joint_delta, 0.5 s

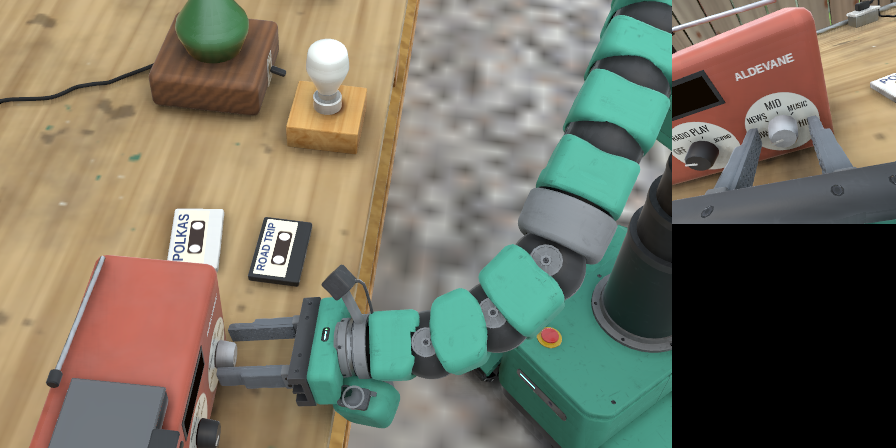R joints 15 25 -23 11 -79 21 -54, 878 -13 58, 72 -65 -24, -68 -72 -10, 50. Torso joints 237. Camera 1113 480 891, -39 -53 -75, -81 59 1

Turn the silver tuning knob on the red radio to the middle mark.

R499501500499499501499477
